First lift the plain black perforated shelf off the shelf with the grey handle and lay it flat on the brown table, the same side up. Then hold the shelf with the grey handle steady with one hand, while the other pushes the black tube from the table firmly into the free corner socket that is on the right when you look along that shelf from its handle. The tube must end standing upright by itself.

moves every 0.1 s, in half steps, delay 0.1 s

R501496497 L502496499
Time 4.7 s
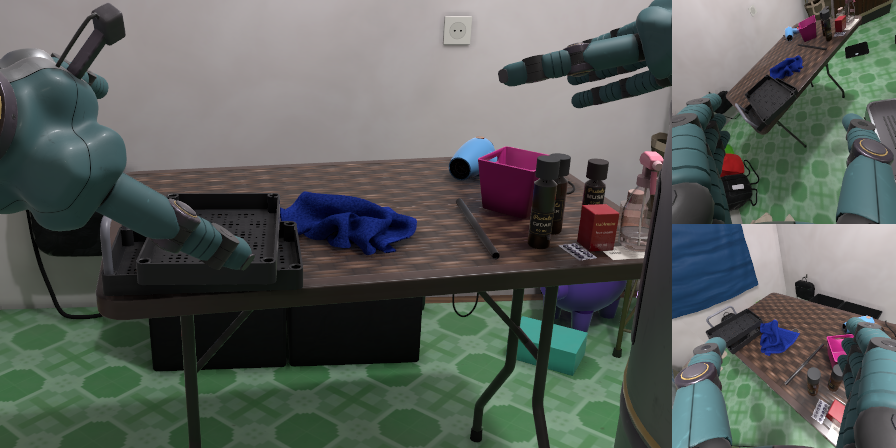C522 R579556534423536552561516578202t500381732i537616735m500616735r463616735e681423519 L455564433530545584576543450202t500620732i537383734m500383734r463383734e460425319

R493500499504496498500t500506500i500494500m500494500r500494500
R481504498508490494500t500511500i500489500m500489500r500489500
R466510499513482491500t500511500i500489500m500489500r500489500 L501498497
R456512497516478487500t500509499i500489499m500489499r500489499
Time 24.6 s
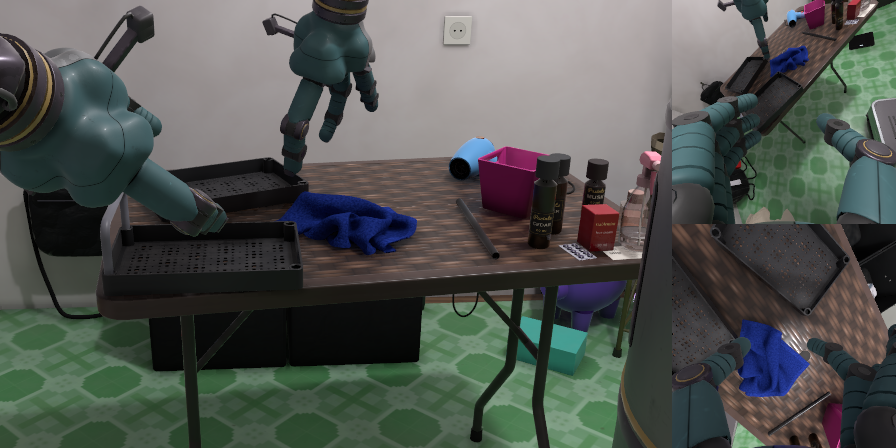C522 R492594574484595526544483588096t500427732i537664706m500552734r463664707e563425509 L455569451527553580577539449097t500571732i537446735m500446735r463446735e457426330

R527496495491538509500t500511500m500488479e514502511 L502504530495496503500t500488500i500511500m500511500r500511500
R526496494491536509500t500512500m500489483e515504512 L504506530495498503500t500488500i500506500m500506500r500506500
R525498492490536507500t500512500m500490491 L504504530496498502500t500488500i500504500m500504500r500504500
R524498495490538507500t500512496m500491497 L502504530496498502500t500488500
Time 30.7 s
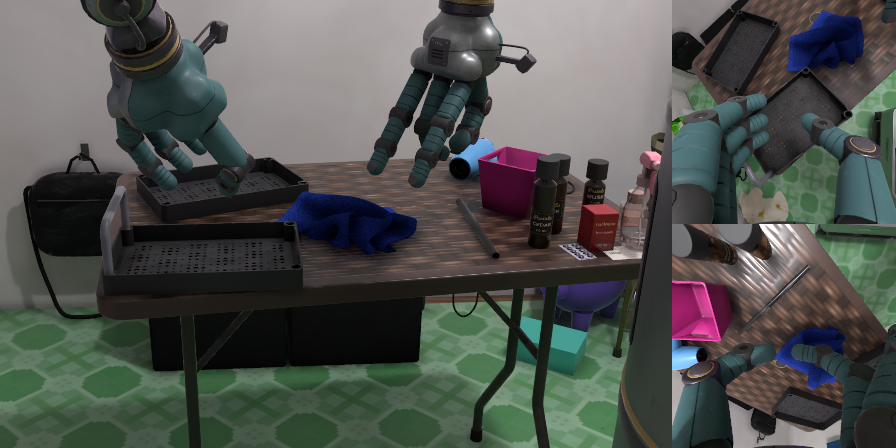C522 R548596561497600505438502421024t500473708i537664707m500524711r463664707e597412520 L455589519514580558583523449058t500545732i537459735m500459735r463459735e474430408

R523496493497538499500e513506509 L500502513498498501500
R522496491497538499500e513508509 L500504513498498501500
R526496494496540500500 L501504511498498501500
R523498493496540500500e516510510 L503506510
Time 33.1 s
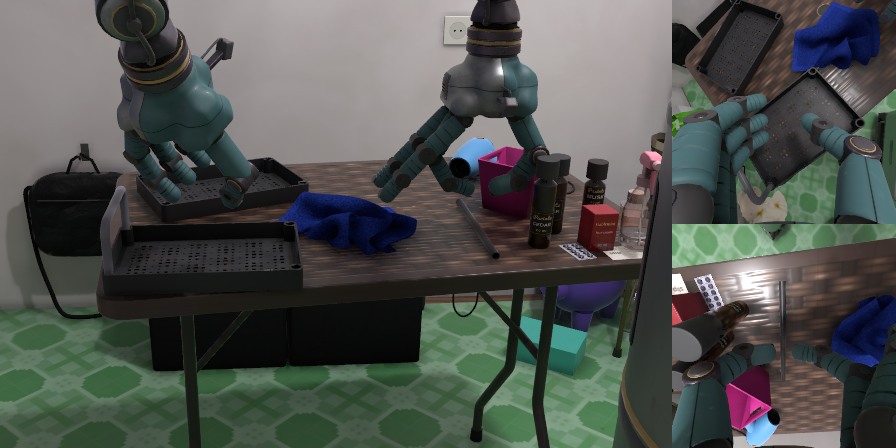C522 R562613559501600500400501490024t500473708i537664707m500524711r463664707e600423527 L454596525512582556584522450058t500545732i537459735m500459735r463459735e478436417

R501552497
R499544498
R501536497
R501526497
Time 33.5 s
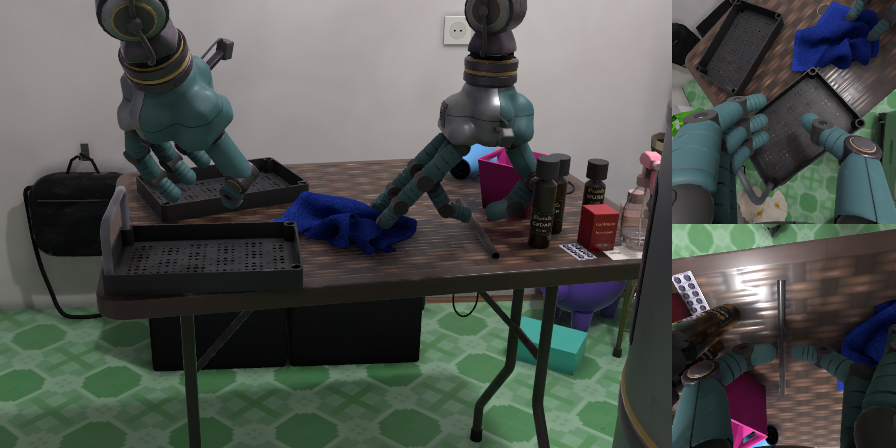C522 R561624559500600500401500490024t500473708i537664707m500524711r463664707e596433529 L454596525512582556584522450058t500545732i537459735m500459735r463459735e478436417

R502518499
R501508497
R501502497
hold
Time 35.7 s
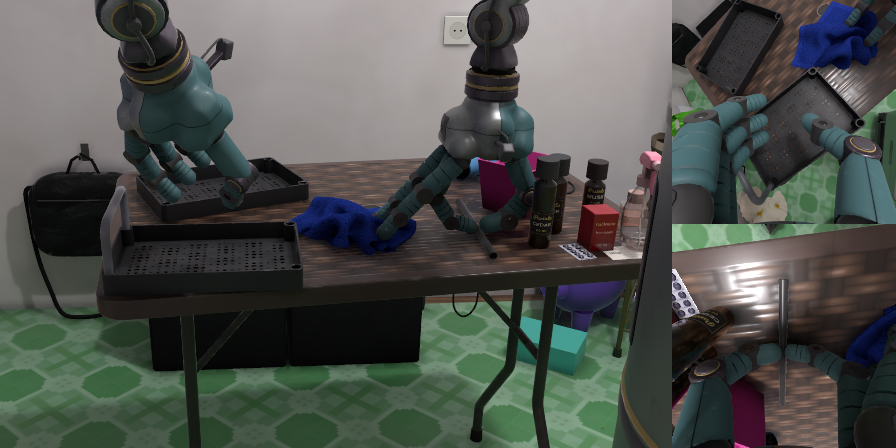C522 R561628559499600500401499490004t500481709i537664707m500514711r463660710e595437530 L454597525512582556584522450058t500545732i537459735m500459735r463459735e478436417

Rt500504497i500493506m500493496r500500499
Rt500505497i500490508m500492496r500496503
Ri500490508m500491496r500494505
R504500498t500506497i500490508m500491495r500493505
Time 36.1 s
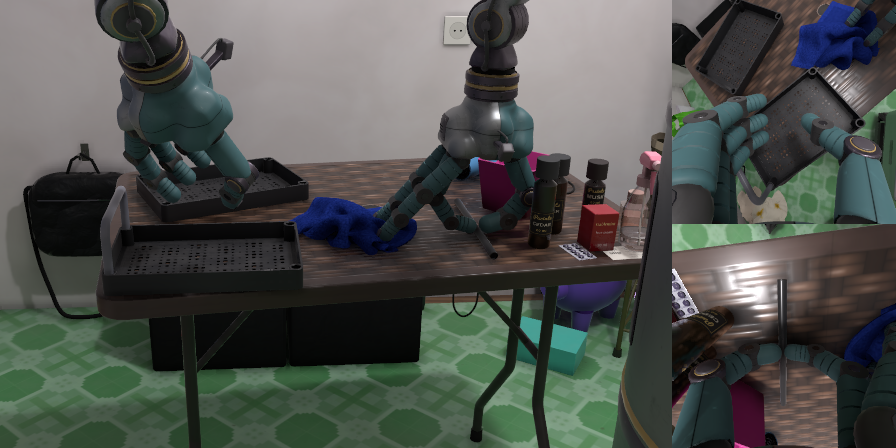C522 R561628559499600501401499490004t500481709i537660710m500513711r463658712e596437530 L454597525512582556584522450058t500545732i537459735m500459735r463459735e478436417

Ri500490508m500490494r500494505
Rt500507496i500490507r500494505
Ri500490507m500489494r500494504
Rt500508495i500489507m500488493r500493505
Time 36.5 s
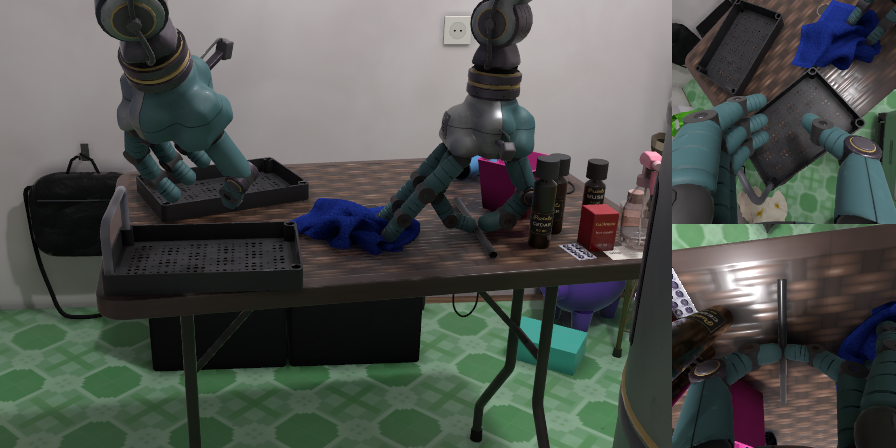C522 R561628559497600501401497490004t500481709i537653716m500513711r463652717e597437531 L454596525512582556584522450058t500545732i537459735m500459735r463459735e478436417

Rr500492506
Ri500489507r500489507
R506502495t500509495i500489507m500486492r500492505
R506488495i500489507r500497502 L502510499
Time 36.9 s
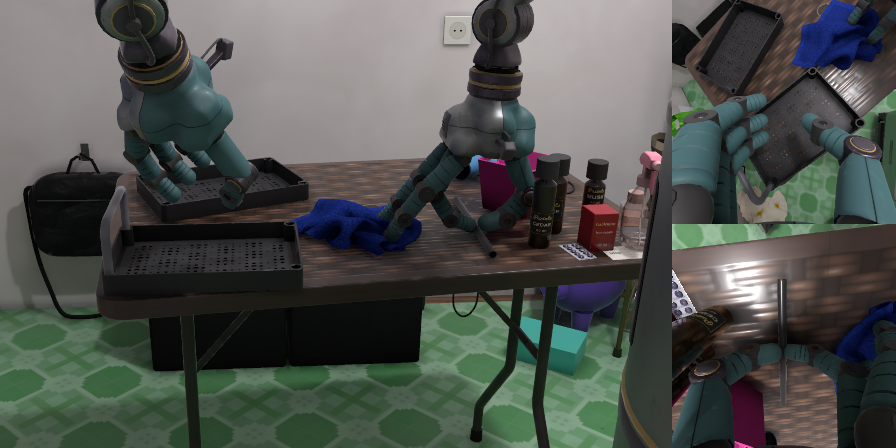C522 R561628559496600500401496490004t500481709i537649718m500513711r463649719e599437531 L454596525512582556584522450058t500545732i537459735m500459735r463459735e478436417

R507470496t500510494m500485491r500496502 L502528499
R502448499i500495504m500484491r500497502 L504550500
R496430497t500511494i500500501m500483490r500499500 L503558501
R493410495498500496500i500502499r500498501 L503558501
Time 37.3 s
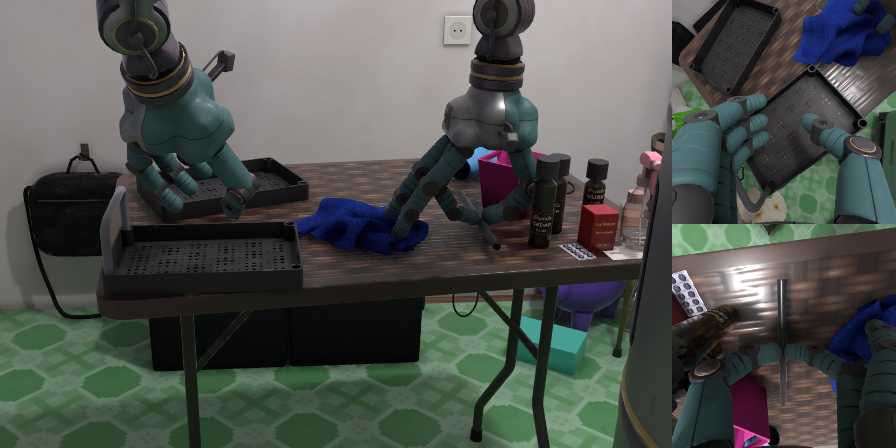C522 R562623559498600500401498490004t500481709i537640724m500513711r463644722e598432530 L455602526512582556584521450058t500545732i537459735m500459735r463459735e477441418

R493396495497502499500 L500554500
R486390489492508502500t500512493i500502498m500481489 L502546499
R473392482486512507500i500500499m500481488 L502538499
R458418474479518513500e581488510 L501526497e502534508
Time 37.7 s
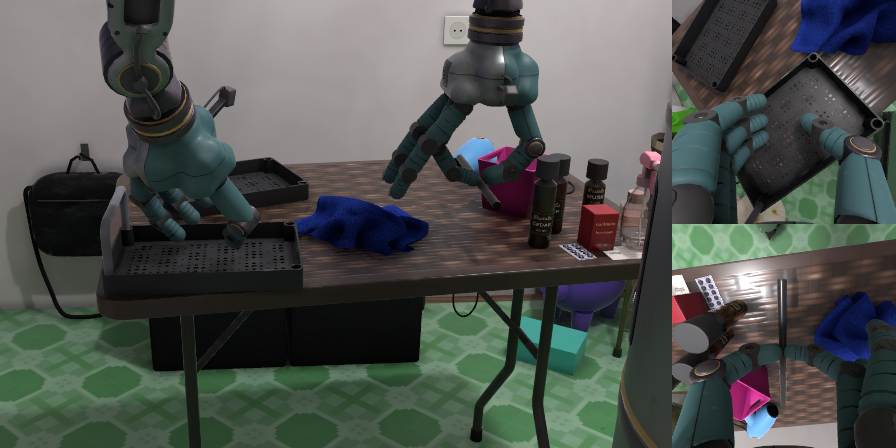C522 R560604558498600499400498492003t500481709i537642723m500513712r463643723e604417525 L455614526513582555584521450058t500545732i537459735m500459735r463459735e475452419

R448448468475524517500t500513492i500499501m500479487r500499501e590526528 L498520496e503528510
R444474464471528519500e594556540 L499508498e503518505
R442480464471528522500t500514491i500498502m500478486r500497501e595568542 Le502512504
R442482464471526523500e589572538
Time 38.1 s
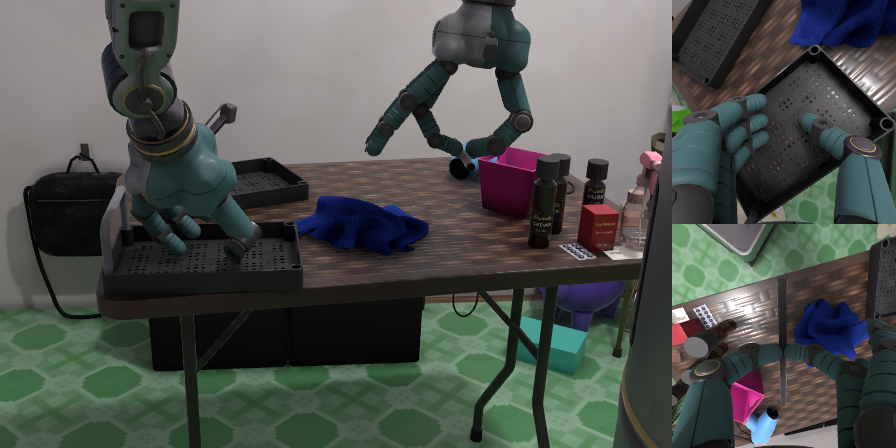C522 R550592551488598486401489508003t500481709i537642723m500513712r463642723e619417527 L455619527512582556584521450058t500545732i537459735m500459735r463459735e475457420

R444482464474526524500t500515491i500497501m500477485r500498501e584576534 L500496496
R443482462474528524500e580578529
R443482462472528525500t500516490i500498501m500476484r500498501e579586527
R441482463472528525500e577588524
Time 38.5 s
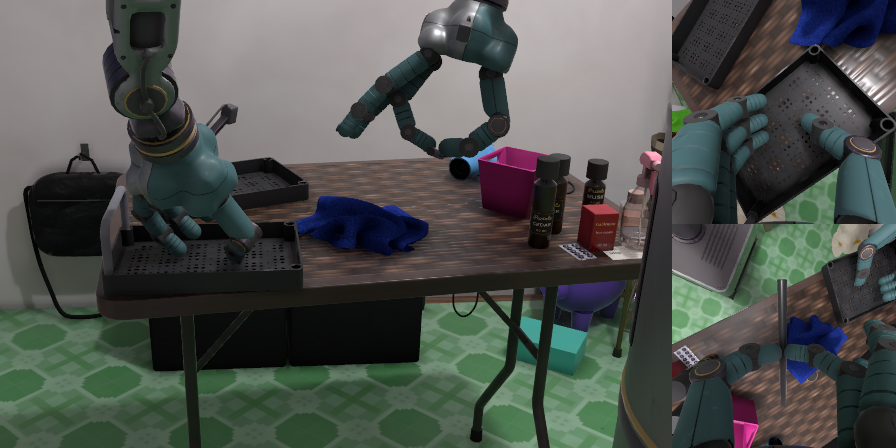C522 R538589543472592474406480529003t500482709i537638725m500513712r463639724e634428533 L455619527512582556584521450057t500544732i537459735m500459735r463459735e475457420

R444484464474528524500i500498501m500474483r500498501e578596521
R443484462474528524500i500497501r500498501e569596517
R443482462474528524500t500517489i500497501m500473482r500498502e560592512
R442482460474528524500e563602509
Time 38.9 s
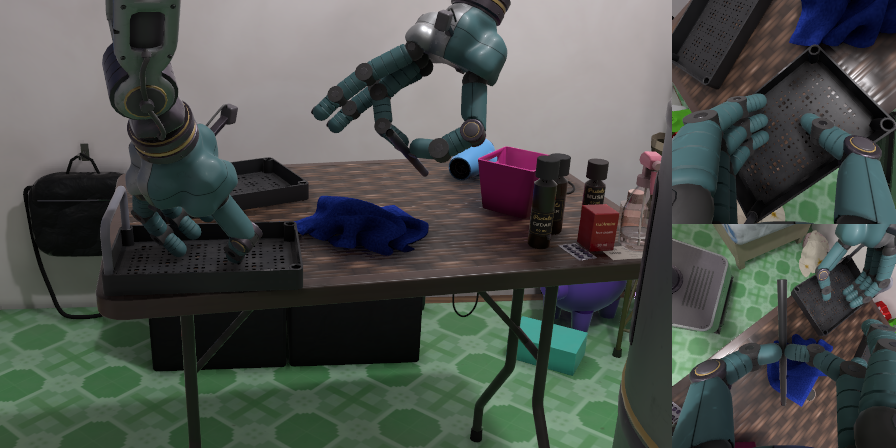C522 R526586536454582465417474550003t500482709i537636726m500513712r463637726e647442536 L455619527512582556584522450057t500544732i537459735m500459735r463459735e475457420

R442484460474528524500t500518488i500499501m500472481r500497501e565610505
R442484460474528524500
R442484460474528524500i500498502m500471480r500498501
R444482459474528524500
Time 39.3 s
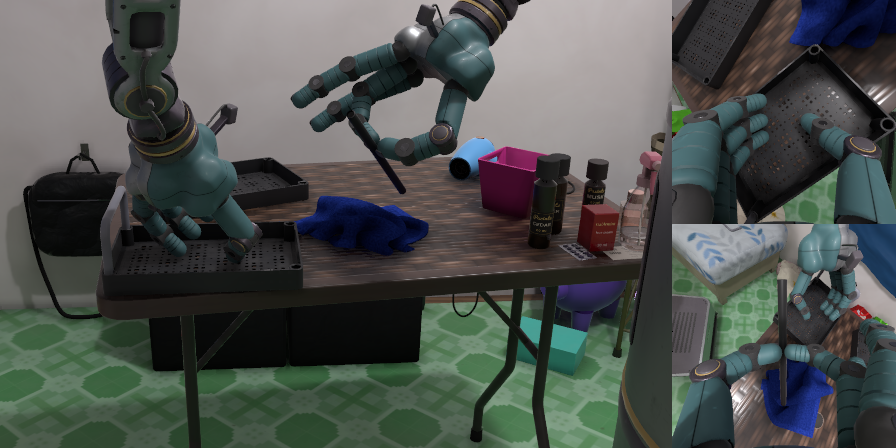C522 R513583528437568463432474568003t500482709i537635727m500513712r463633728e657458537 L455619527512582556584522450057t500544732i537459735m500459735r463459735e475457420

R444484459473528522500t500519487i500497502m500470479r500498501
R444484459473530522500e545634482
R441484458474530524500t500520487i500497501m500469478r500497501e544640476
R444484459476530523500e537640470
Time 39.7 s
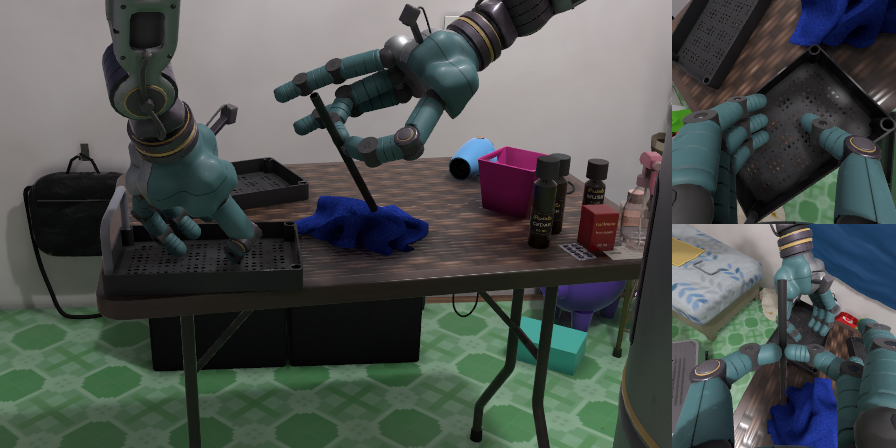C522 R501580520422552465449480584003t500482709i537632729m500513712r463631729e664477536 L455619527512582556584522450057t500544732i537459735m500459735r463459735e475457420

R444482459476528523500t500521486i500498501m500467477r500498501e526634467
R445486458477526521500e519636461
R448486463479524520500i500498501m500466476r500497502e513634455
R454490467480522519500t500522485i500497501m500466475e508626453
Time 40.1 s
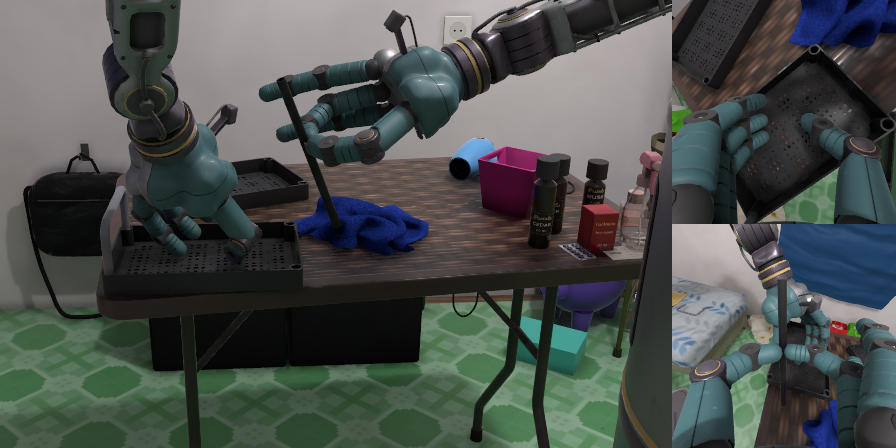C522 R489577512410536473468490594003t500482709i537629730m500513712r463629730e669500530 L455619527512582556584522450057t500544732i537459735m500459735r463459735e475457420

R461494472484520517500
R471510479487516513500t500523484i500498501m500465474r500498501
R481522485491512509500
R492520493
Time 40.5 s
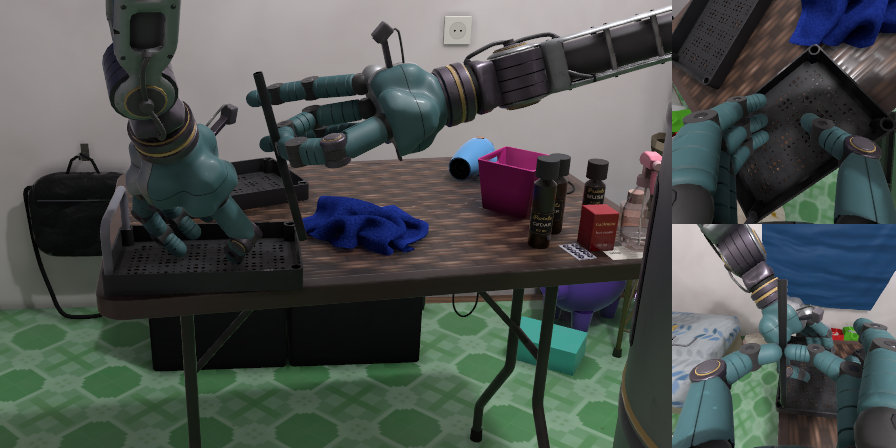C522 R480577506405524482481498598003t500482709i537626731m500513712r463627731e670521522 L455619527512582556584522450057t500544732i537459735m500459735r463459735e475457420

Ri500498501r500498501
hold
hold
hold
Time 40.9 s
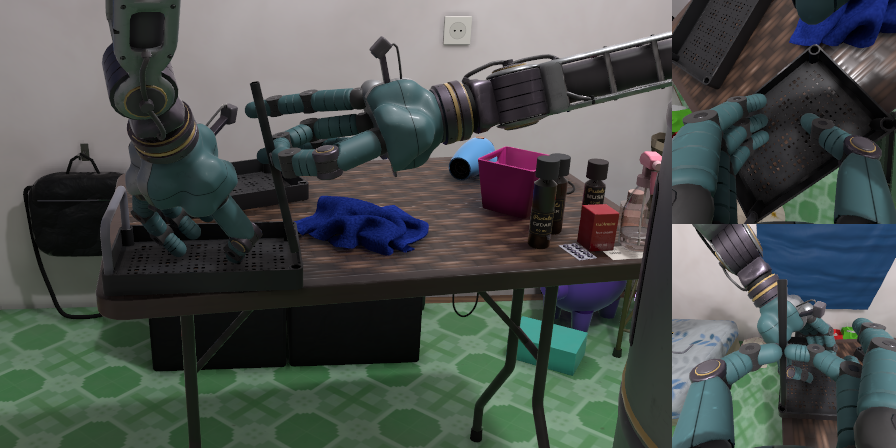C522 R479580506404521484484500599003t500482709i537625732m500513712r463625732e670528518 L455619527512582556584522450057t500544732i537459735m500459735r463459735e475457420

hold
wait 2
L500496496
hold
hold
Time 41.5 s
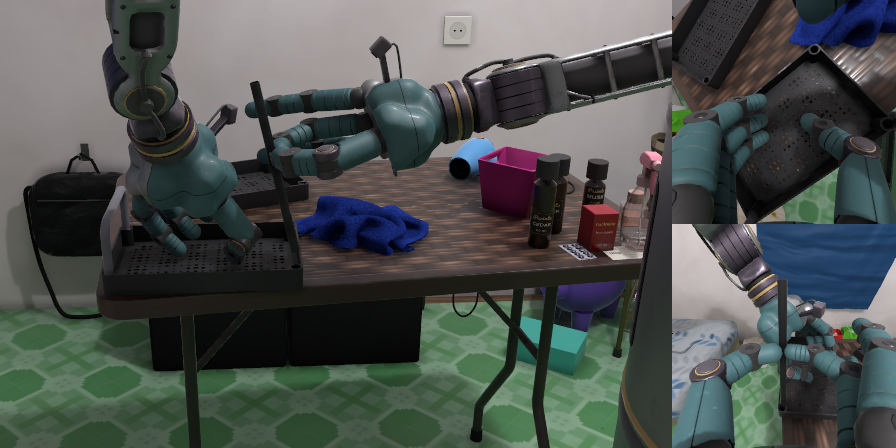C522 R479580506404521484484500599003t500482709i537624732m500513712r463625732e670528519 L455619526512582556584522450057t500544732i537459735m500459735r463459735e475457420

hold
L501498497
L501504497
L501508497
L501512497
R499498498
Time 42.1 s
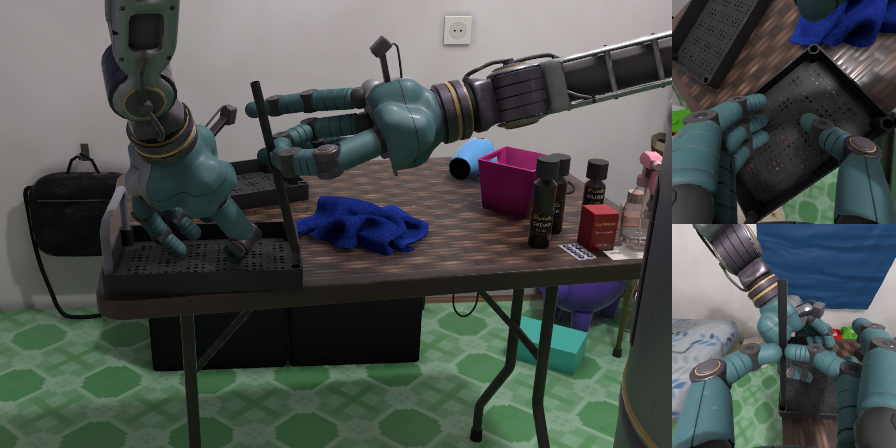C522 R479579506404521484484500599003t500482709i537624732m500513712r463625732e670527519 L455620526512582556584521450056t500544731i537459735m500459735r463459734e475457420

Lt500501501
hold
Lr500501500
Lr500502500
Lt500503501
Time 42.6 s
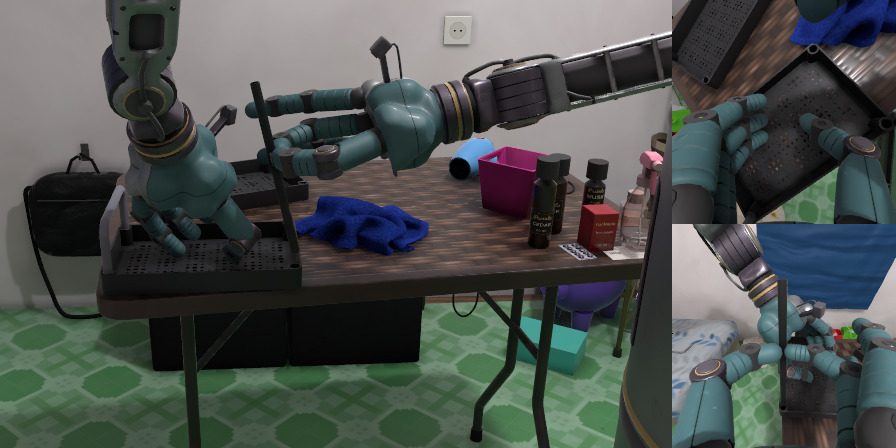C522 R479580506404521484484500599003t500482709i537624732m500513712r463625732e670528519 L455620527512582556584521450055t500542731i537459735m500459735r463457734e475457420

Lt500503502
Lt500504502r500503500
R501500497
R501506497 Lt500505502
R501508497 Lr500504500
R502508499 L502510495t500505501
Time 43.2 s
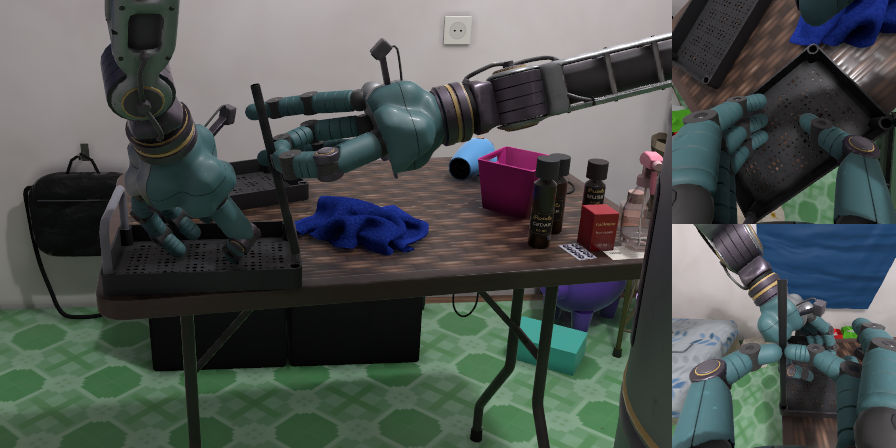C522 R479581506404521484484500599003t500482709i537624732m500513712r463625732e670528518 L455620527513582556584521450055t500542732i537459735m500459735r463458735e475458420

R504508498 Lt500505501
R504510498 L502510495t500506501
R501510497
R499508498
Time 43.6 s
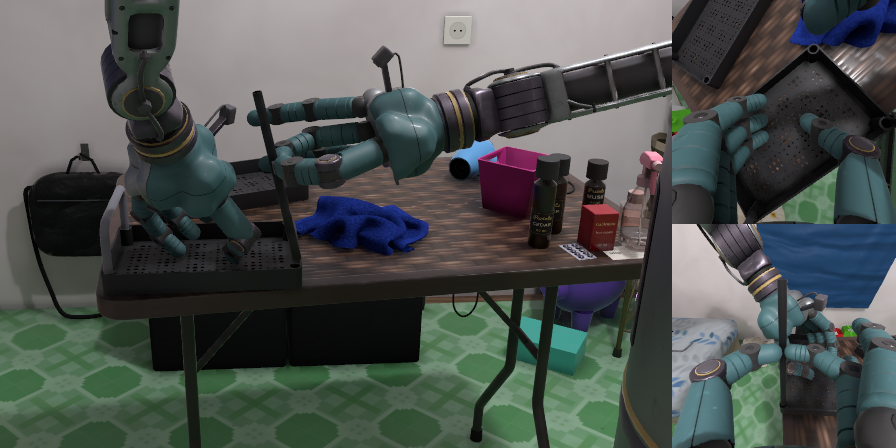C522 R480583506404521484484500599003t500482709i537624732m500513712r463625732e670530517 L455619527512582556584521450056t500543732i537459735m500459735r463459735e475457420

R499508498
R499506498
R501506497
R501506497 Lt500506501
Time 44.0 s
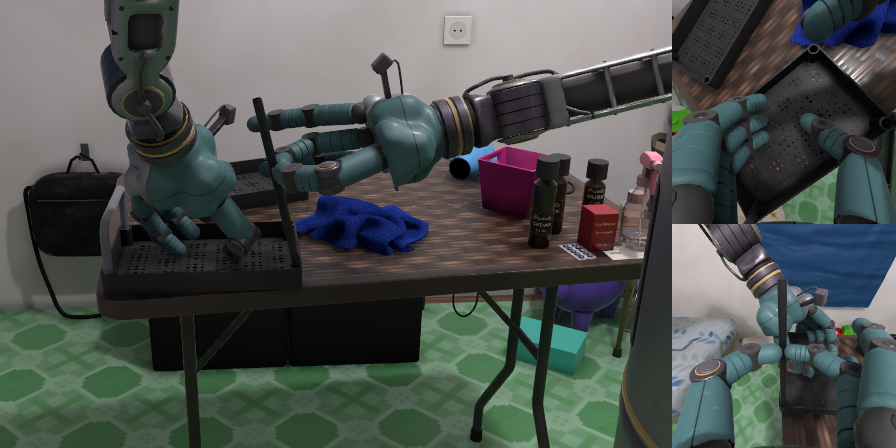C522 R480585506404521484484500599003t500482709i537624732m500513712r463625732e670532516 L454619527512582556584521451056t500543732i537459735m500459735r463459735e475457420

R501508497 Lr500503499
R501496497
hold
Lr500502500
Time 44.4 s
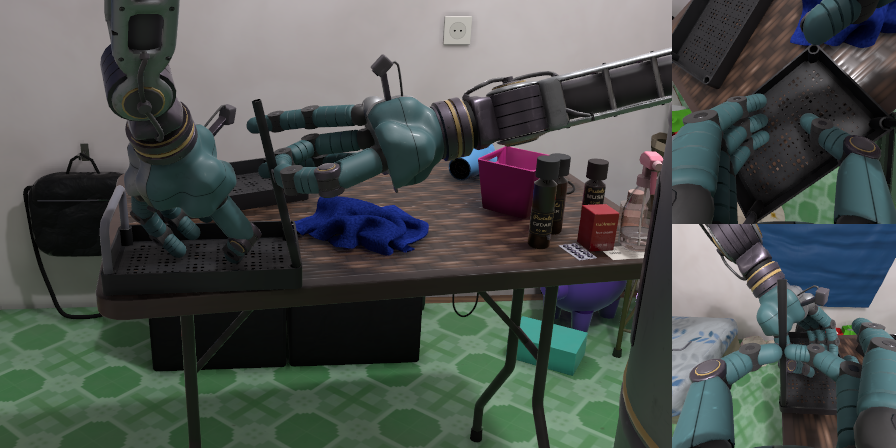C522 R480585506404521484484500599003t500482709i537624732m500513712r463625732e670532516 L454619527512582556584521451056t500543732i537459735m500459735r463460734e475458420

R499498498 Lt500506502r500501500
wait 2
R500498496
R496498496 Lt500507502
R493498495
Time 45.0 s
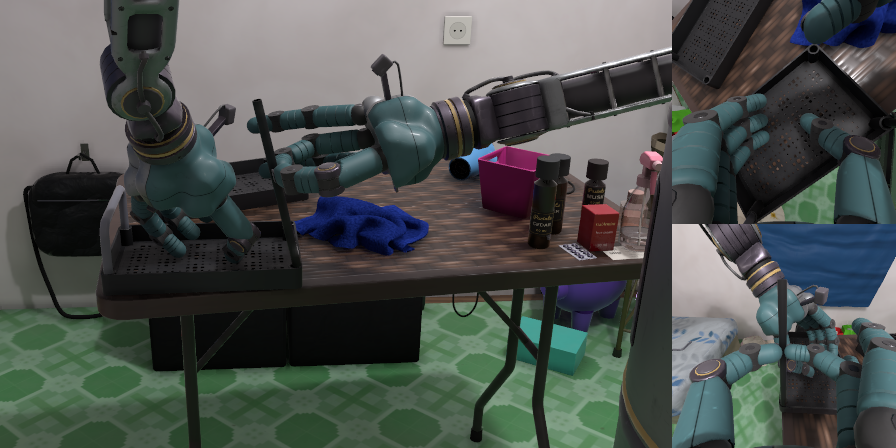C522 R480586506404521484484500599003t500482709i537624732m500513712r463625732e670532516 L454619527513582556584521450056t500543732i537459735m500459735r463460734e475458420

R491498496 Lr500501500
R493498499498502501500 Lr500500501
R498498501497502504500 Lr500499500
R506498499499500507500
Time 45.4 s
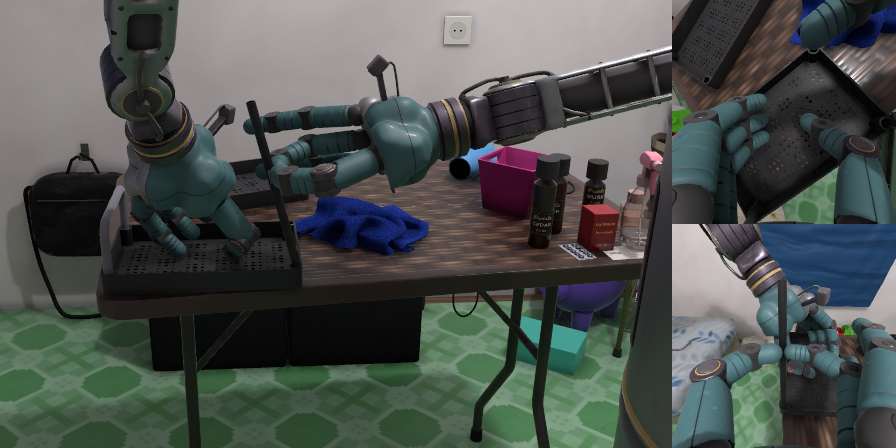C522 R478586506404522484484500599003t500482709i537624732m500513712r463625732e669532516 L454619527513582556584521450056t500544732i537459735m500459735r463460734e475458420

R511500499500500509500
R511500499498500510500 L503510496
R509500500497502508500
R509500500497502508500 Lt500508501
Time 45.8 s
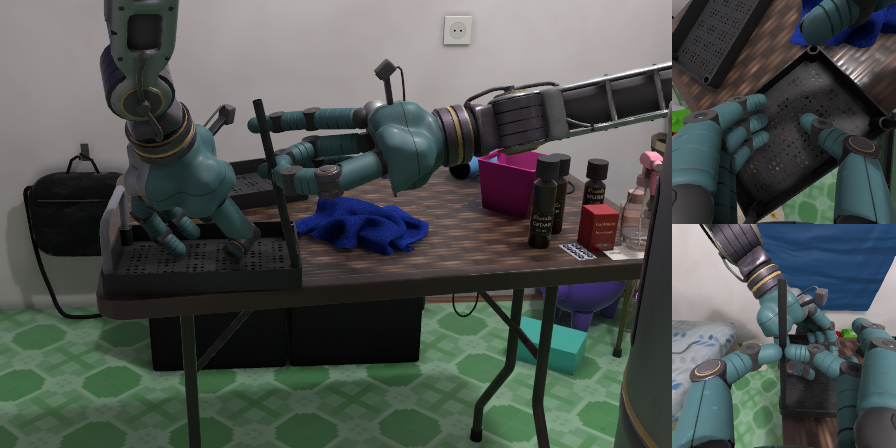C522 R480586506403517484484500599003t500482709i537624732m500513712r463625732e671538511 L454619527513582556584521451056t500543732i537459735m500459735r463459734e475458420

R508500498499502507500
R508500498499500507500 Lr500499501
R509500500497500508500 Lt500508502
R510502502497500508500
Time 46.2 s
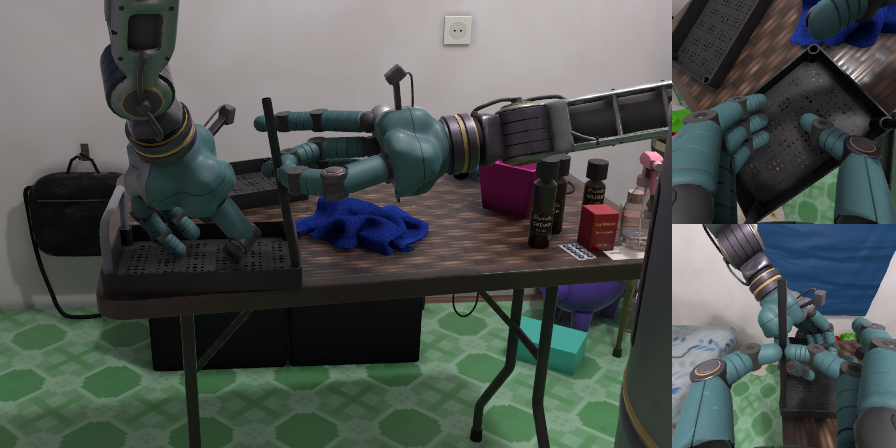C522 R481585506402512484484499599003t500482709i537624732m500513712r463625732e673544505 L454620527512582556584521451057t500544731i537459735m500459735r463460734e475458420

R512500501497500508500 Lr500498501
R509498500497500508500
R509500500497502508500
R507500496499502507500 L504510494
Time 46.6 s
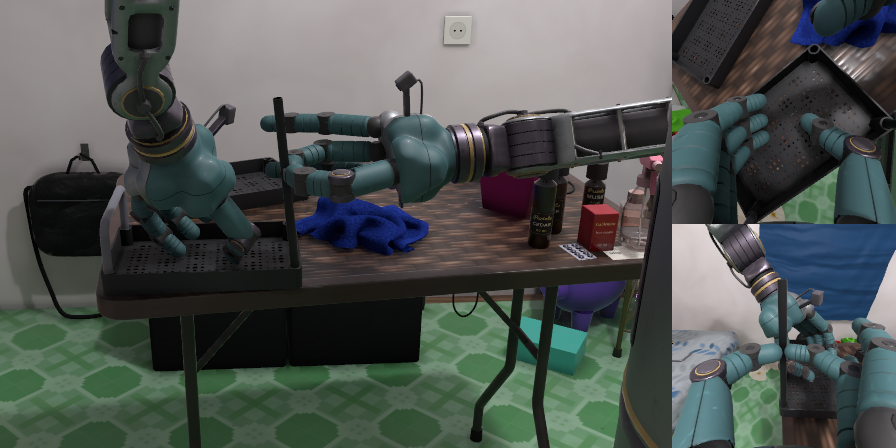C522 R484585507402506484484500599003t500482709i537624732m500513712r463625732e675550499 L454619527512582556584521451057t500544732i537459735m500459735r463460735e475457420

R508500498499502507500 Lr500498501
R508500498499500507500
Lr500498500
Lr500498500
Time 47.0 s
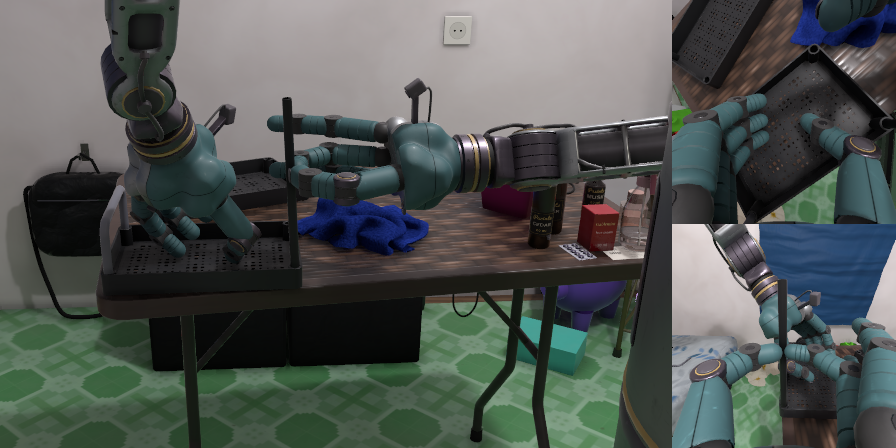C522 R485585507401501485485500599003t500482709i537624732m500513712r463625732e676555493 L454619527512582556584521451057t500544732i537459735m500459735r463459735e475458420

Lr500498500
hold
hold
R504504500498500501500
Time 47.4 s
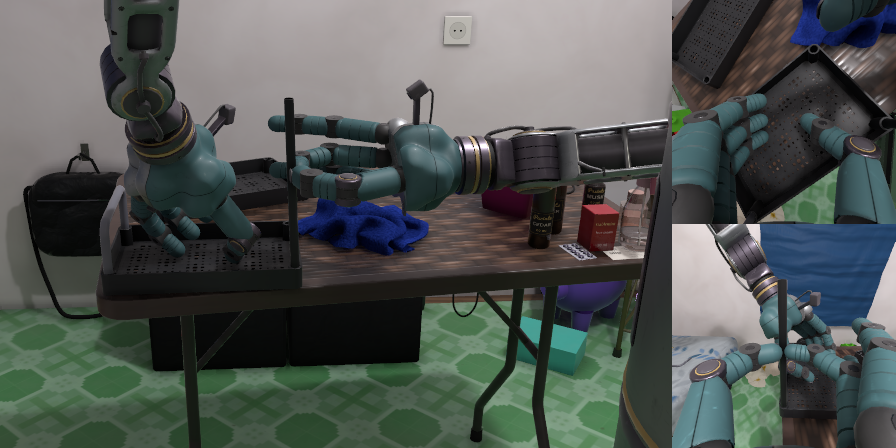C522 R485586507401500484484500599003t500482709i537624732m500513712r463625732e676556492 L454619527513582556584521451057t500544732i537459735m500459735r463458735e475458420

R506508499
R506514499
R504516498
R502518499
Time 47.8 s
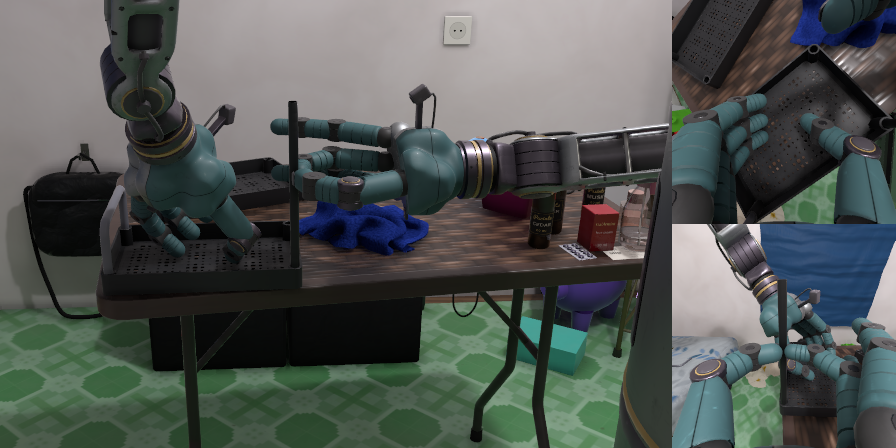C522 R486587507401500484484500599003t500482709i537624732m500513712r463625732e676557491 L454619527512582556584521451056t500544732i537459735m500459735r463458735e475458420

R502518499 Lr500500501
R501516497
R502516499
R501518497 L503512496t500507502
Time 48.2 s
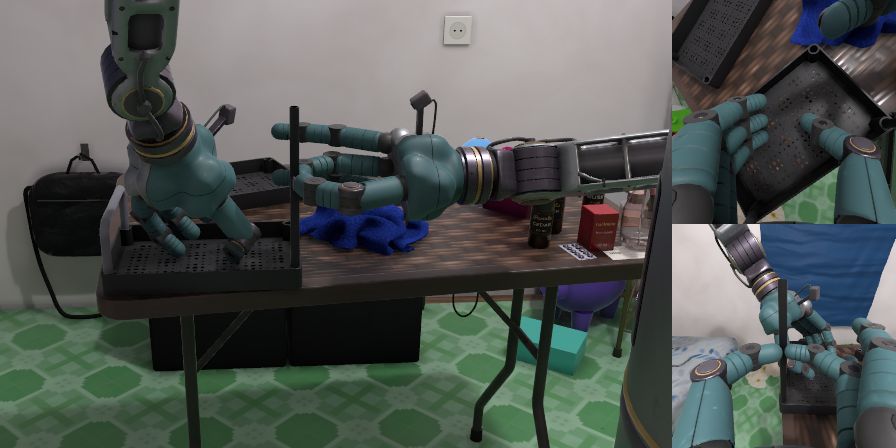C522 R486589507401499484484500599003t500482709i537624732m500513712r463625732e675558490 L454619527512582556584521451057t500544732i537459735m500459735r463458735e475458420

Lr500500499
hold
hold
Lr500501500
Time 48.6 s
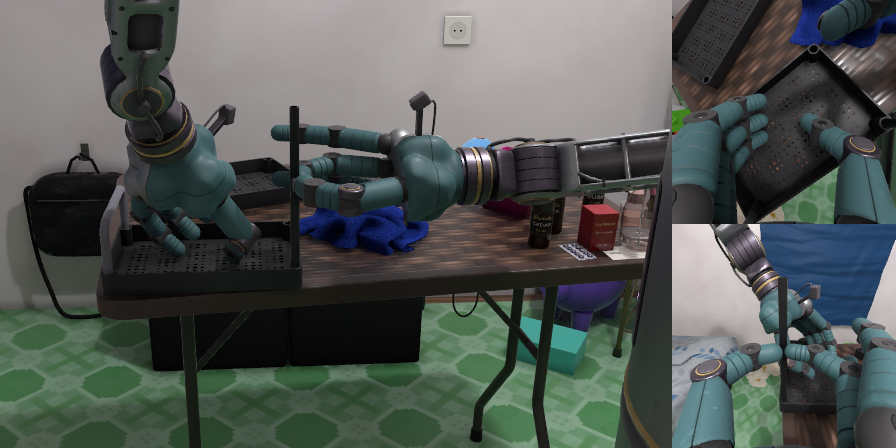C522 R486589507401499484484500599003t500483709i537624732m500513712r463625732e675558490 L455619527513582556584521450056t500544732i537459735m500459735r463458734e475458420

hold
Lt500507502
R502510499 Lr500502500
R502502499
R502498499 L503510496
R501494497
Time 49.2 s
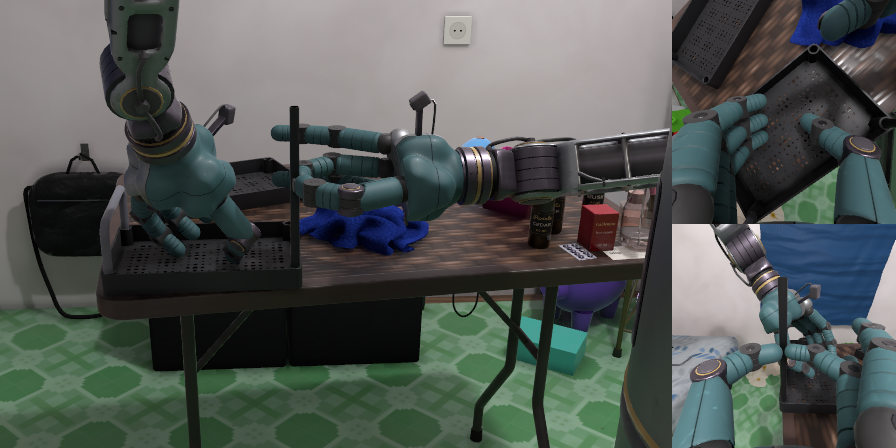C522 R486589507401500484484500599003t500483709i537624732m500513712r463625732e675558490 L454619527513582556584521450057t500544732i537459735m500459735r463458734e476458421

hold
L502510495
R499494498 L502508495t500506501
hold
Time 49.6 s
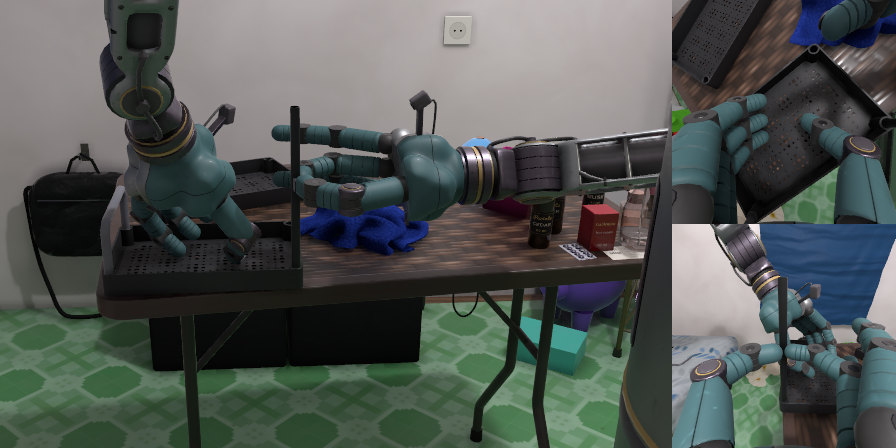C522 R487589507401500484484500599003t500483709i537624732m500513712r463625732e676557490 L455619527513582556584521450057t500544732i537459735m500459735r463459734e476457421

Lt500505501
L503510496
hold
R501496497
hold
Lt500504501
hold
Rt500519487m500469478
R499496498t500508495m500486492
Rt500499500m500500501
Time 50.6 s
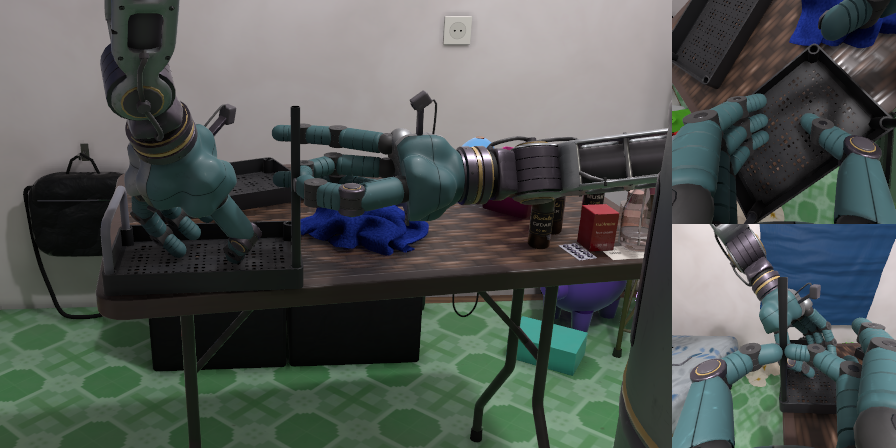C522 R487589507401500484484500599003t500482709i537624732m500513712r463625732e676557490 L455619527513582556584521450057t500544732i537459735m500459735r463459734e475457420

Rm500501500 Lr500501501
Rt500498500m500502500
Rt500498500m500503500
Rt500495500i500503499m500505500r500503499 Lt500504501
Rt500495499i500521489m500506499r500520489 Lr500501500
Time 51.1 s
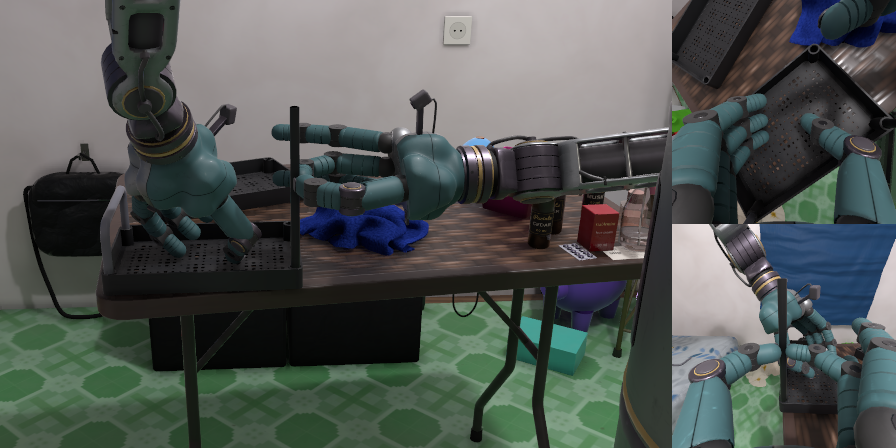C522 R487589507401500484484500599008t500480709i537624732m500516712r463625732e676557490 L455619527512582556584521450057t500544732i537459735m500459735r463459735e475457420

Rt500498499i500525486m500504499r500525486 Lt500503502
Ri500522486r500524485
R501498497i500518487m500501499r500520486 Lt500505501i500498500m500498500r500499499
R511494499501500497500t500494500i500514489m500506499r500513489 L502494495t500511501i500493500m500493500r500494500
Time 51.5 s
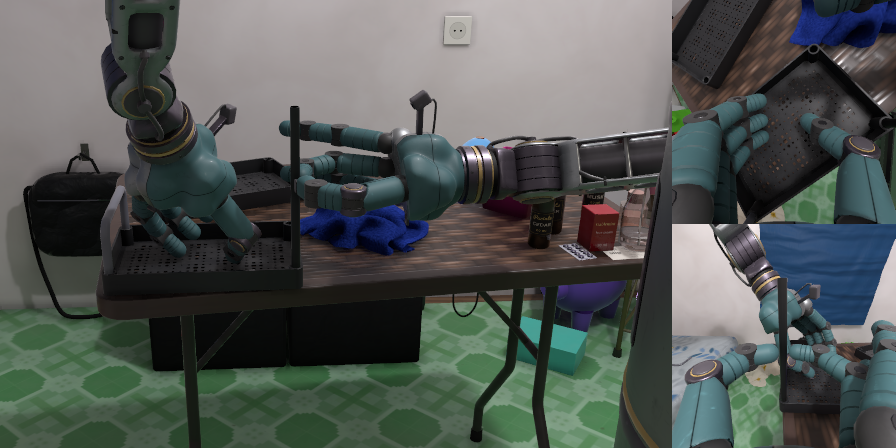C522 R487589507401500484484501599015t500477708i537651718m500520711r463652717e676557490 L455619527513582556584521450057t500544732i537459735m500459735r463459735e475457420

R525490501t500489500i500510492m500511499r500508493 L501472493t500512501r500493500
R541484506502500495500t500486501i500504496m500514500r500504496 L501442493t500512501r500494500
R552480505503500492500t500490500i500503497r500503498 L500416491t500502500r500498500
R560474508503500487500m500505500 L498400483t500497499
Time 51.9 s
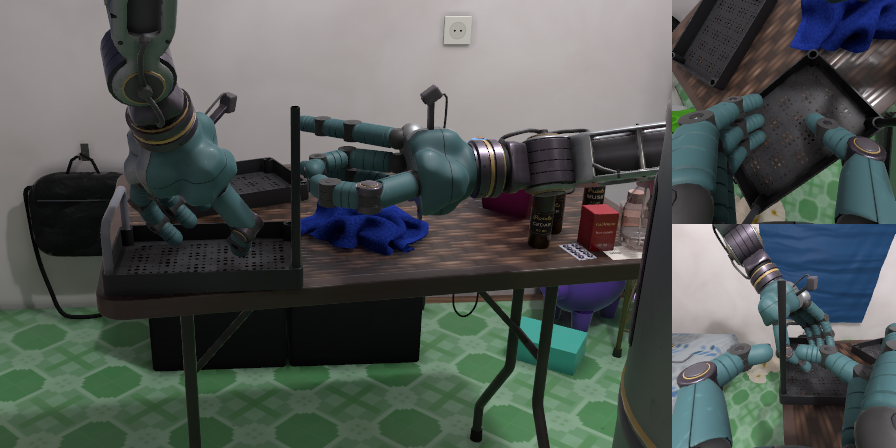C522 R492588508401503485485500599038t500466708i537662708m500532710r463663708e680554491 L455613526512582556584522451074t500555733i537452735m500452735r463452735e475453418

R564468506503498483500 L497394472
R562460507504498480500 L495396458t500497499e517408480
R555452506504496478500 L493406445
R544454503504496480500 L493422441
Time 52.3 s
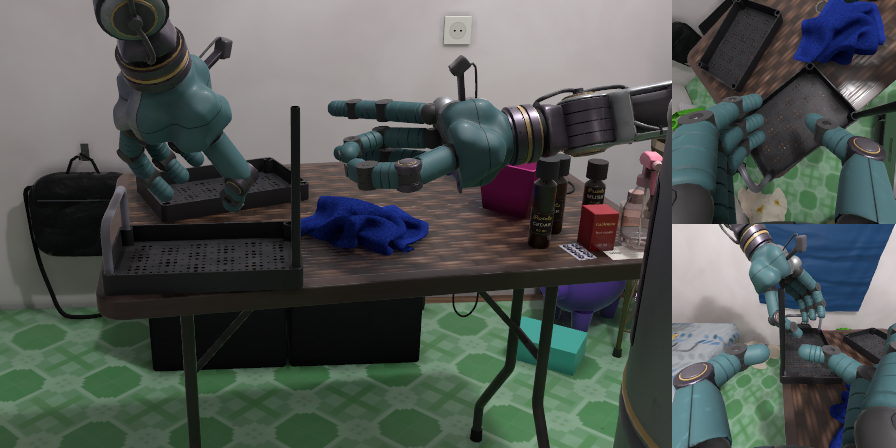C522 R505582510402515486486501599045t500463708i537664707m500535710r463664707e693537499 L454593520511582557584523451071t500552732i537452735m500452735r463452735e475434412

R533458503504496480500 L490436440
R529464503503498483500 L492448448
R524466504504498487500 L494456456
R516478501503498492500 L497472472
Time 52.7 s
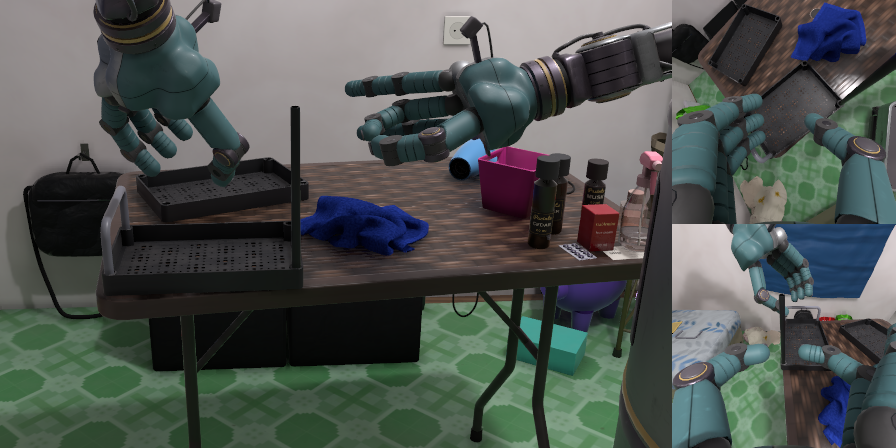C522 R512575511405529486486501599045t500463708i537664707m500535710r463664707e698511511 L452581509511582557584523451071t500551732i537452735m500452735r463452735e475420403

L498486487
hold
hold
hold
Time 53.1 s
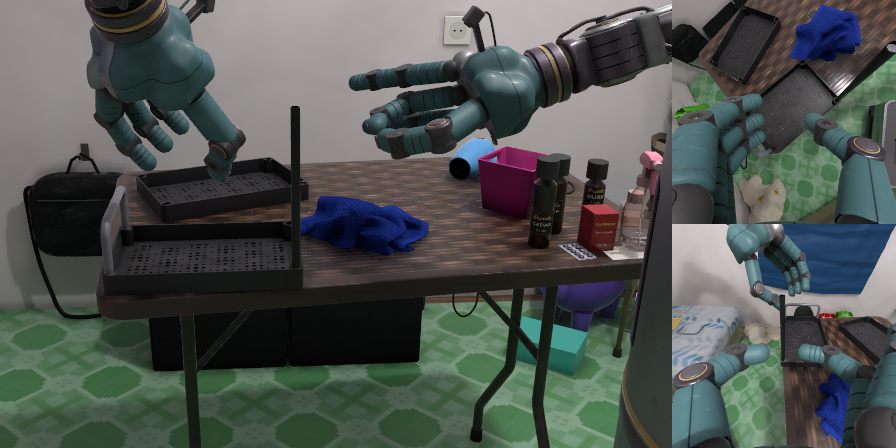C522 R513574511406531486485500599045t500463708i537664707m500535710r463664707e698502515 L452579507512582556584522451071t500551732i537452735m500452735r463452735e476417401

L502494495
hold
R502496495
hold
